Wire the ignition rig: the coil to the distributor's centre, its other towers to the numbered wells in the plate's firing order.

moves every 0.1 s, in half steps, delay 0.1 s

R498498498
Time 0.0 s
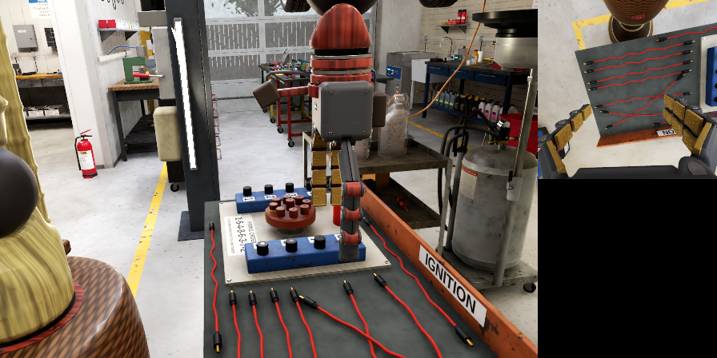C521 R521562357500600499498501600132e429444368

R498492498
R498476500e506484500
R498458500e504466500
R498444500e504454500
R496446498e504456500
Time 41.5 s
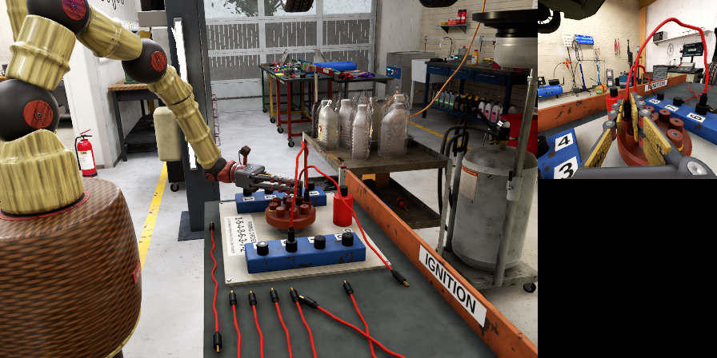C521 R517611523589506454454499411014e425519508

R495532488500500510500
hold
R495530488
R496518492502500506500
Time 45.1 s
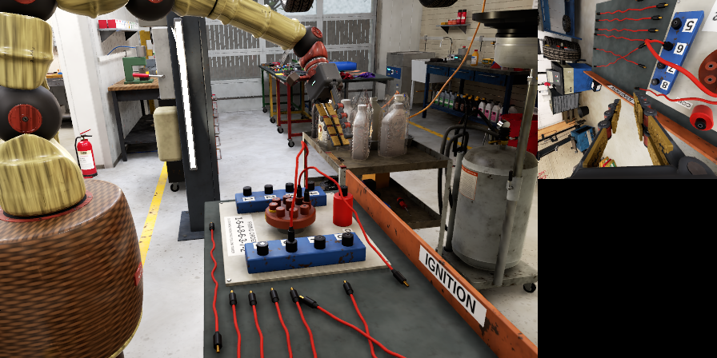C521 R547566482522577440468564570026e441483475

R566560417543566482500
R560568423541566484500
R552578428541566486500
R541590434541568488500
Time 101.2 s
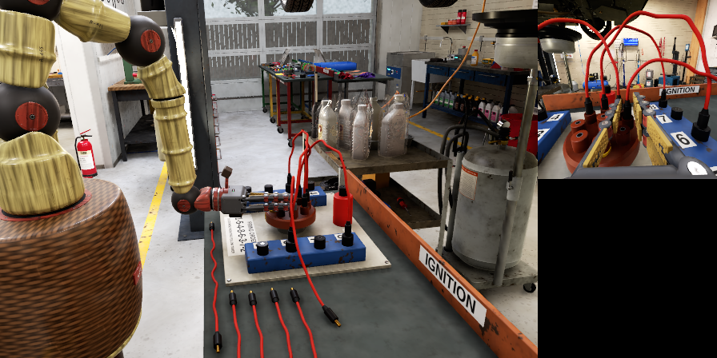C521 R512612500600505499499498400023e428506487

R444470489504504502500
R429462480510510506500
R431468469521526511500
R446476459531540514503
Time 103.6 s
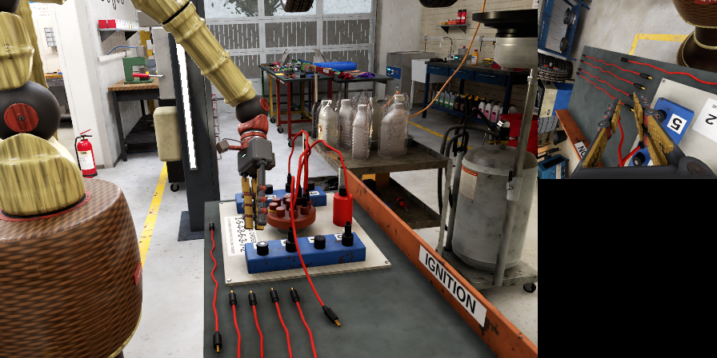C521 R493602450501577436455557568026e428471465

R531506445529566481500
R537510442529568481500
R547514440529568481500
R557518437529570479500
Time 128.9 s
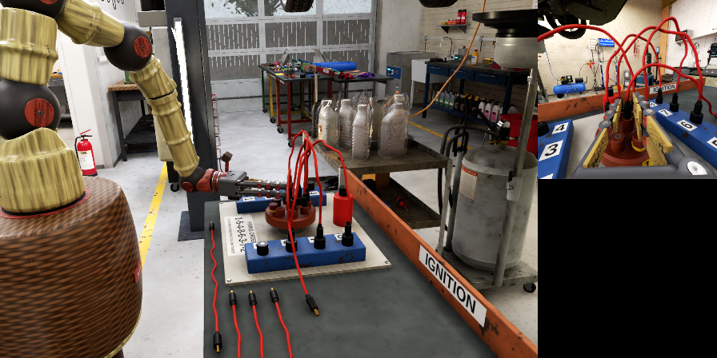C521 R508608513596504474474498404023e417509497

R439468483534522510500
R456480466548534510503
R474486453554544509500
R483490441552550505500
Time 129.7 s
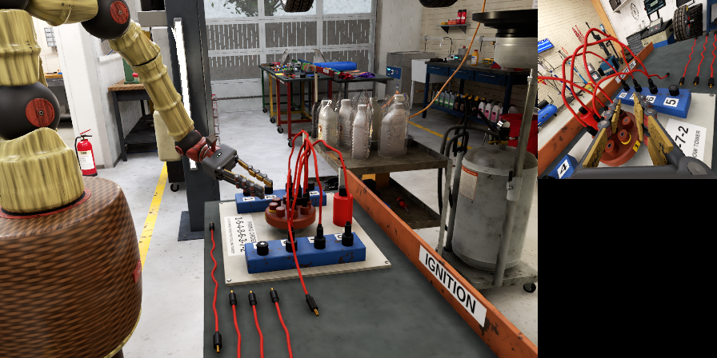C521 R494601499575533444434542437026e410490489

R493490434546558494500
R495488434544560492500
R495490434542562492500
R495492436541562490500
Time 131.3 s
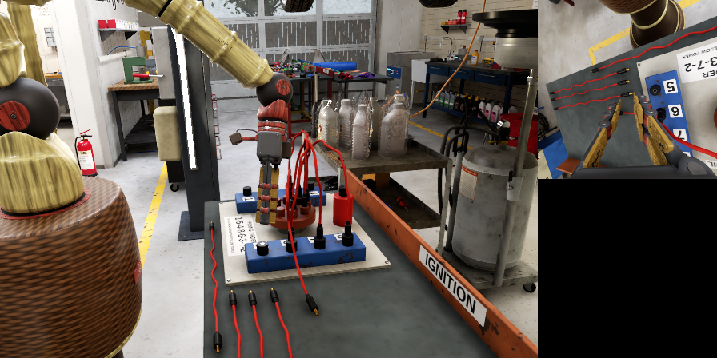C521 R498600449489593465511536592026e423474454

R548532428525576485500
R558536429525578483500
R557538435525580483500
R551534442525578485500
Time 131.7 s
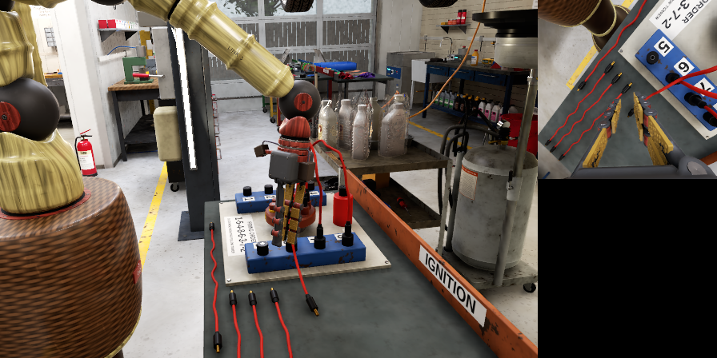C521 R508606436486599490562517577026e432477443

R545540446523566489500
R542546452516552491500
R528548469510530494500
R511540489504512498500
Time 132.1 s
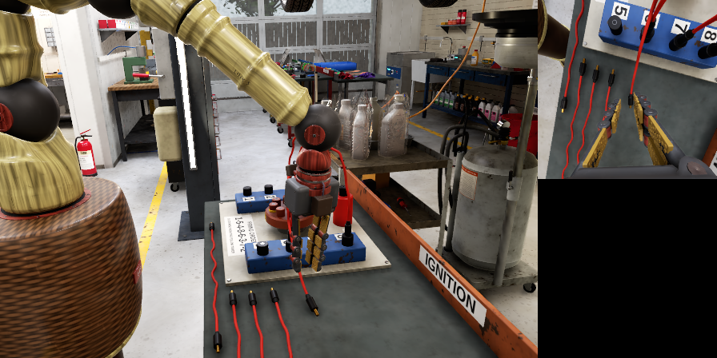C521 R518615424493599510591502541026e439484432

R498522502500502498500
R496506506
hold
hold
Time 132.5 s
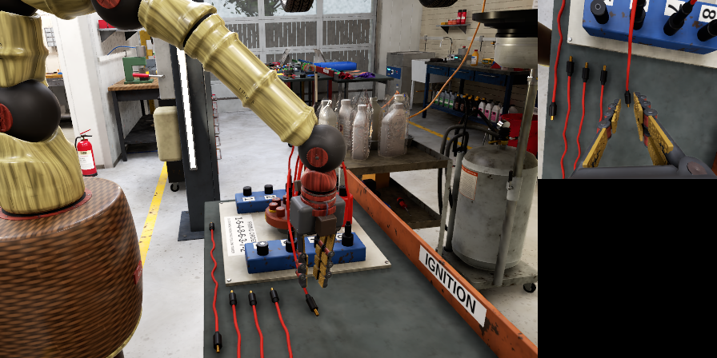C521 R520621423495599513594500535026e442487431

hold
hold
hold
R498498504
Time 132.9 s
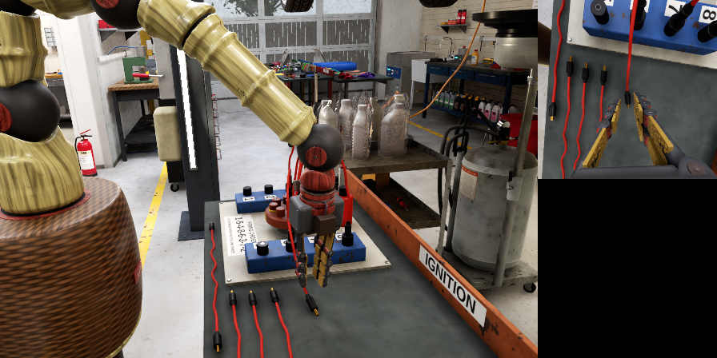C521 R520621423495599512593500536026e442487431

hold
hold
hold
R496520504502500502500
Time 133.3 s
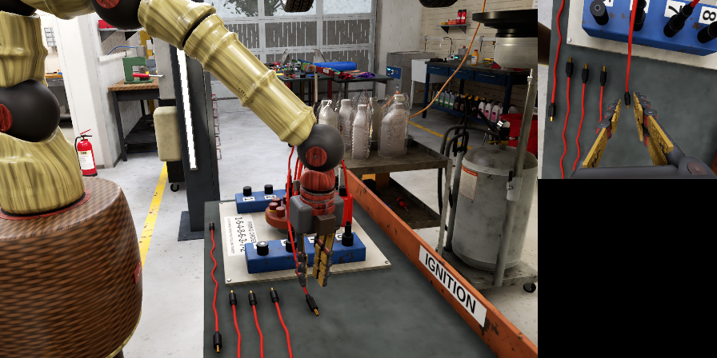C521 R520621423495599512593500536026e442487431

R496544508504498502500
R494556510
R498546508
R496534506
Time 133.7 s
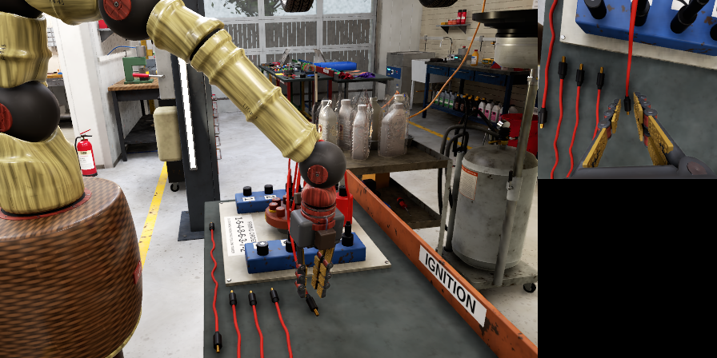C521 R520630425494599514593501536026e445492430

R494526504
R494514502
hold
hold
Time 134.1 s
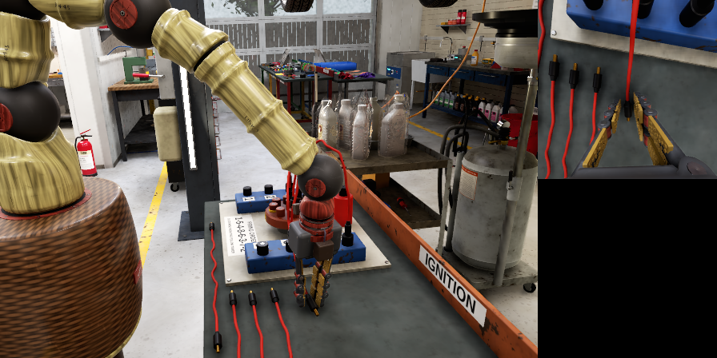C521 R519635425494599514593500537026e447495430

R498496500500500500474
hold
hold
hold
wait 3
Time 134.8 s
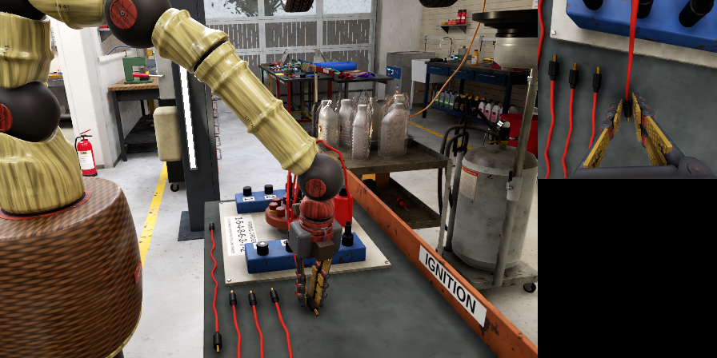C521 R519635425494599514593500537017e447495430

hold
hold
hold
hold
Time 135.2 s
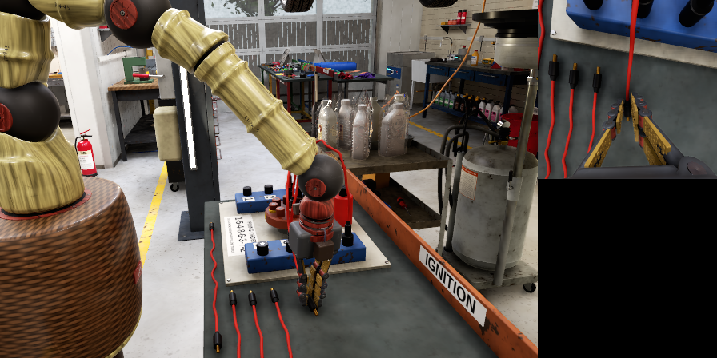C521 R519635425494599514593500537014e447495430

hold
hold
hold
R498482500
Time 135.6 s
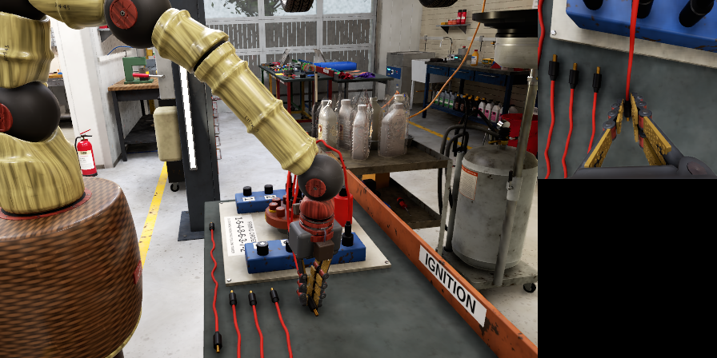C521 R519635425494599514593500537014e447495430

R500464498502500500500
R502434498506500500500
R500412502510502502500
R501388514520502507500
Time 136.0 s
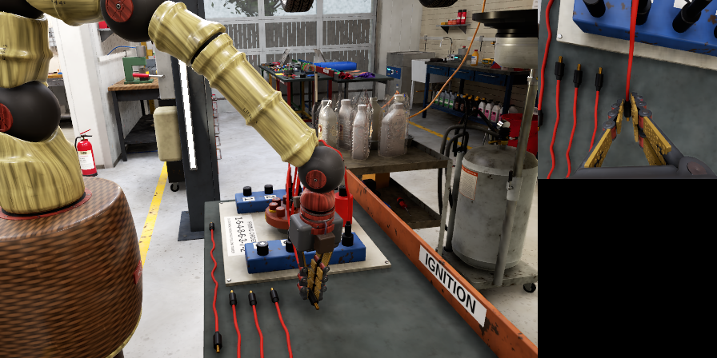C521 R519629425494599515593500537014e445491430

R501374528530502509500
R504366536535502512500
R506366540539502512500
R508368546541502514500
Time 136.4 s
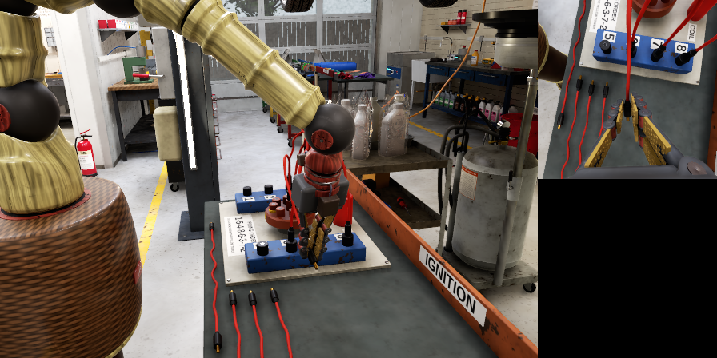C521 R520606430490594532594498535014e442481428

R513372553541502514500
R523380567541502514500
R532392580541502512500
R542408592541502512500
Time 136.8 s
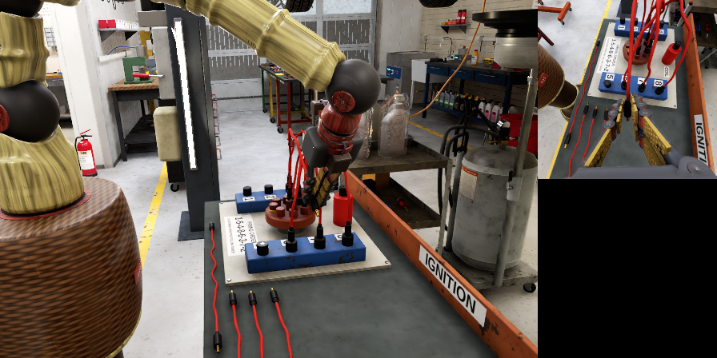C521 R524579442482579558595498532014e446476426

R549420603541502512500
R555438609539502512500
R559452613536502510500
R560470617536504510500
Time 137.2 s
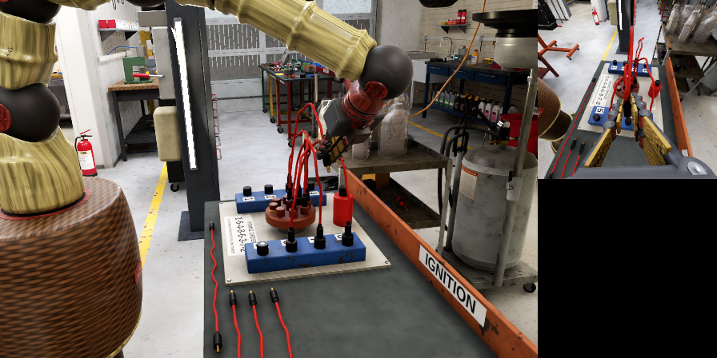C521 R534565462477561576595498531014e456482429

R560486621536504510500e571574529
R554514619534504510500e571590531
R549538613532504508500
R537566600528504507500
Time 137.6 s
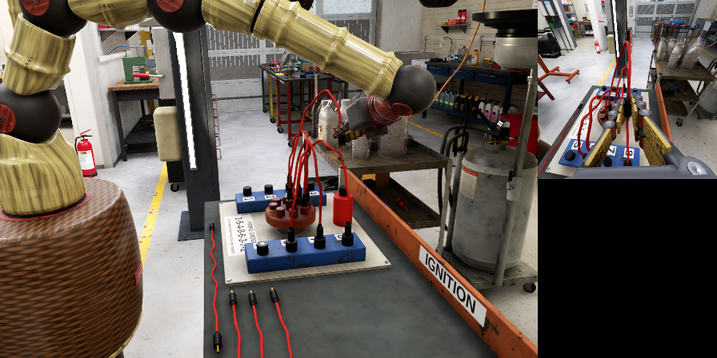C521 R545563482475543586596498529014e466491433

R528590587522504505500
R518606575518504505500
R513608569516504505500
R503594566514504505500
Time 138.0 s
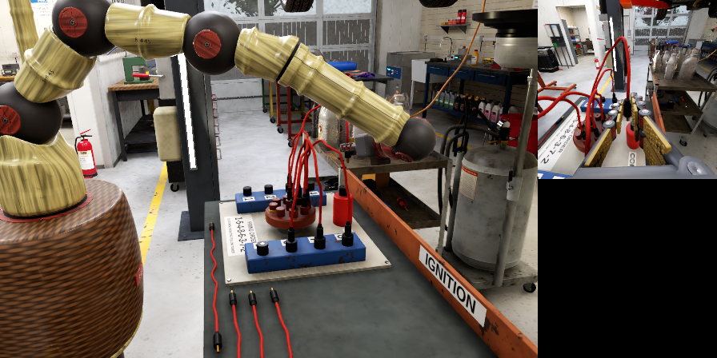C521 R552582502474527593596498528014e478515441

R495576564512504503500
R489550552510504500500
R488530535506502500500
R491512518
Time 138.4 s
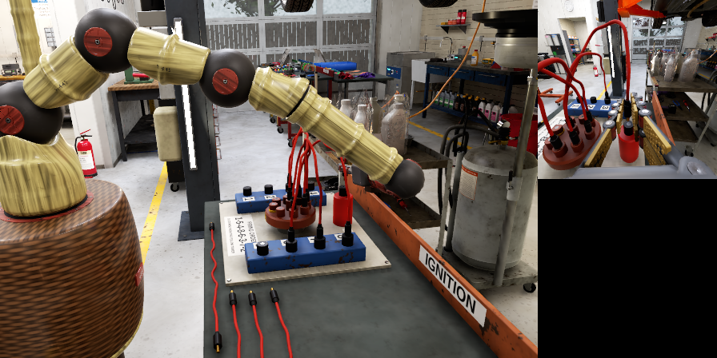C521 R552596514475519595597498526014e480526446

hold
hold
hold
hold
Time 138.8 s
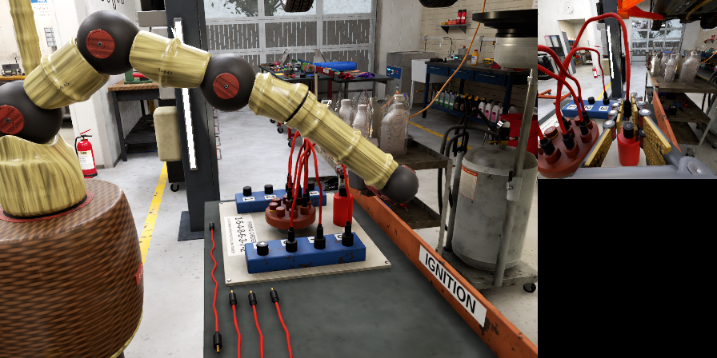C521 R551598516475519595597498526014e480526446

hold
R496494496
hold
hold
hold
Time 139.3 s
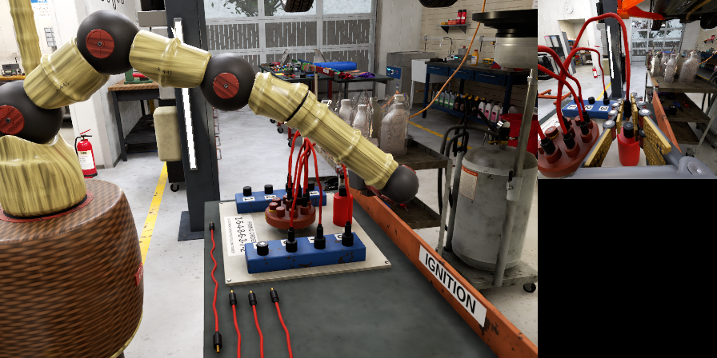C521 R551597515475519595597498526014e480526446

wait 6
R500500494
R502502492
R502504492
R500504496
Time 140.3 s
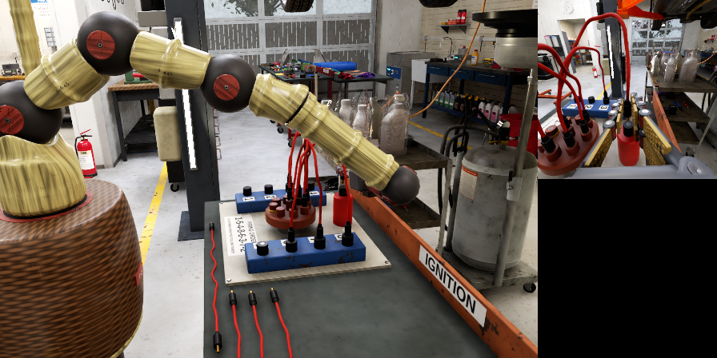C521 R552598515475519595597498526014e480527446

R496506498
R496504498
R496506498
R498508498
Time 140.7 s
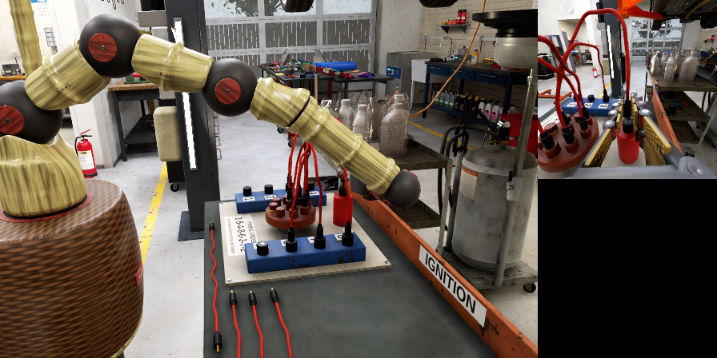C521 R552600514475519595597498526014e481529446

hold
Re502532502
hold
hold
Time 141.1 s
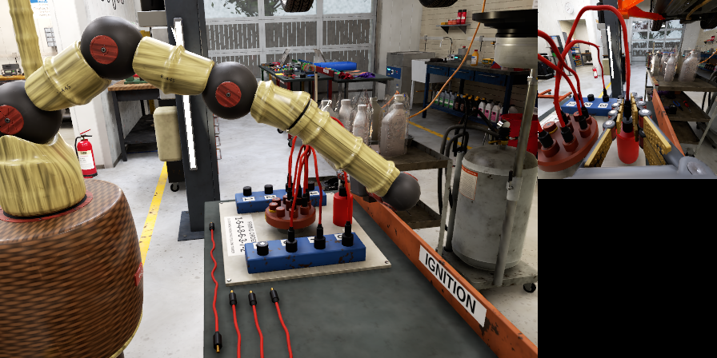C521 R552601515475518595597497526014e481530446

hold
hold
R496502498
hold
hold
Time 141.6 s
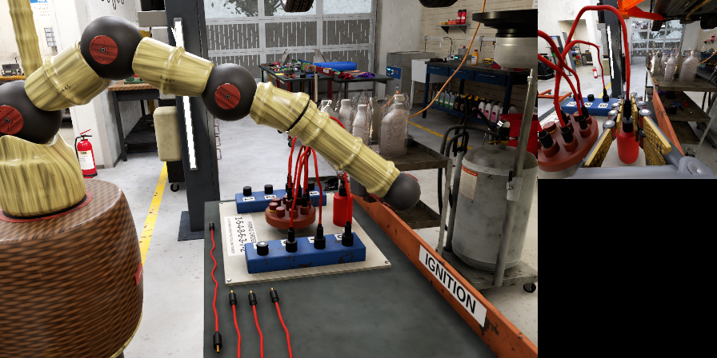C521 R552601515475518595597498526014e481531446

hold
R496488498
R496478498
R496476496
R496486496
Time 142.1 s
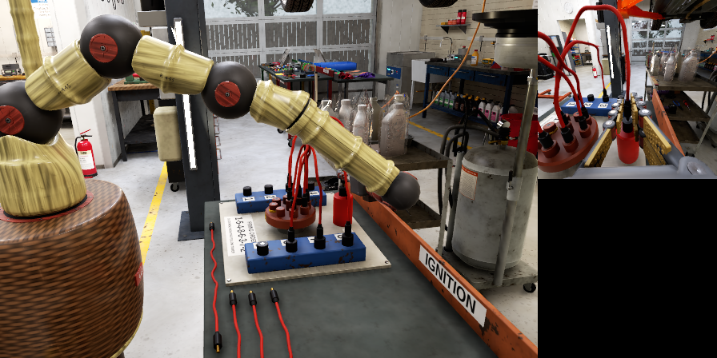C521 R552599515475519595597498526014e480528446

hold
hold
hold
hold
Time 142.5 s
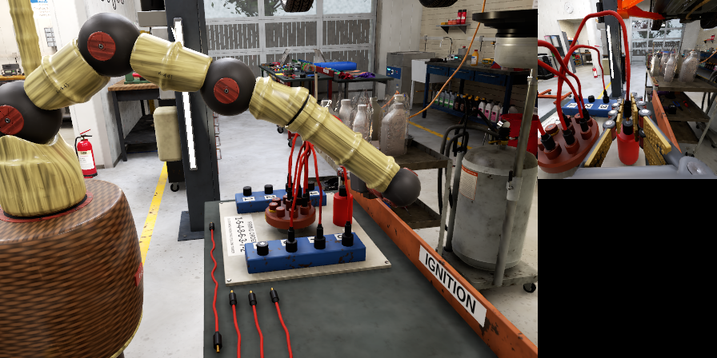C521 R552599514475519595597498526014e480528446

hold
hold
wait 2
R496500502
R496504504
